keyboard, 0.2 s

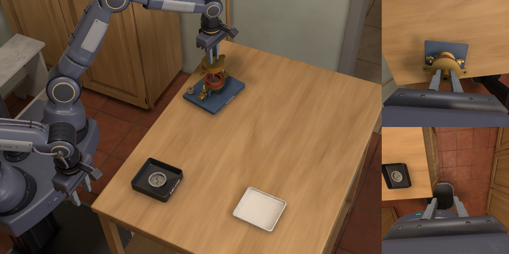R -363 1170 831, 0 100 0, -46 0 -89, 40. L 3 1236 1439, 0 100 0, -65 0 -76, 22. Base. Camera 1408, -4 74 67, 100 6 0

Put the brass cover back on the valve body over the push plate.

L> f3 x22
